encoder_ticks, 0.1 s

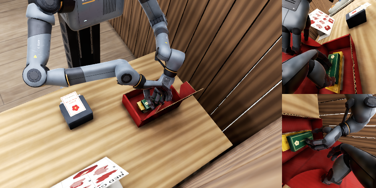R joints 40 40 -55 114 30 -43 -34, 592 36 174, 77 6 -64, -9 100 -1, 57, tips 17 11 124, 27 85 125, 6 85 124, -16 84 121. L joints 14 30 -25 114 46 -75 -18, 518 105 70, 1 0 -100, -54 84 -1, 34, tips 17 -21 123, 26 -72 124, 6 -73 124, -15 -72 121. Torso joints 657. Base. Camera 891 -428 1055, -36 40 -84, 56 81 14
2499,2500,1421,3342,2392,1556,1661,57,17,11,124,27,85,125,6,85,124,-16,84,121,2206,2389,1767,3349,2577,1199,1847,34,17,-21,123,26,-72,124,6,-73,124,-15,-72,121,657,0,0,2048

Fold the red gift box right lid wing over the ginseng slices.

2536,2496,1408,3286,2462,1601,1611,55,17,13,124,27,84,125,6,85,124,-16,85,121,2205,2387,1758,3334,2571,1202,1844,36,18,-22,123,26,-77,125,6,-72,124,-15,-72,121,656,0,0,2048
